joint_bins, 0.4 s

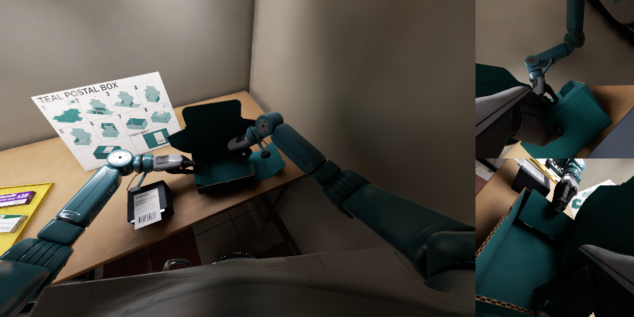R joints 44 14 -41 78 54 -72 -39, 508 -51 881, 3 -6 -100, 29 96 -4, 0, tips 18 35 106, 20 50 107, 7 45 62. L joints 27 33 -29 81 108 -64 -82, 453 134 896, 8 -53 -84, -13 83 -54, 0, tips 15 -48 123, 16 -81 125, 6 -45 63. Torso joints 369. Base. Head -6 54. Camera 118 -7 1416, 59 -6 -81, -10 -99 0

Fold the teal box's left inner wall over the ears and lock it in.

128 128 128 127 128 128 127 0 128 128 128 128 128 128 128 128 128 128 127 128 125 128 128 125 1 128 130 129 128 128 128 128 128 128 128 128 128 128 128 128
